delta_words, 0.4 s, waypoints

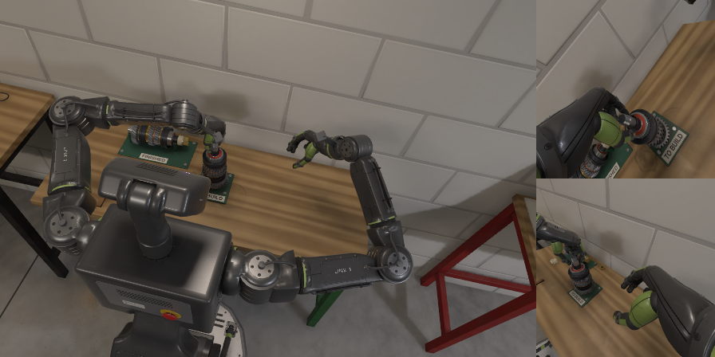R 177 833 708, -51 86 -6, -16 -2 99, 46, tips 15 17 124, 24 77 125, 6 77 126, -10 41 66, -21 39 60. L -67 899 785, 1 100 0, -58 0 -82, 15, tips 14 -25 124, 16 -66 125, 6 -44 72, -9 -40 64, -22 -39 58. Base. Camera 1895, 9 80 59, 99 -12 0

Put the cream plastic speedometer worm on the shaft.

R right 0 open 1t500501500i500500500m500500500r500500499l500500499 L up 26 open 1t500500500i500498500m500500502r500500501l500500501 B500500500
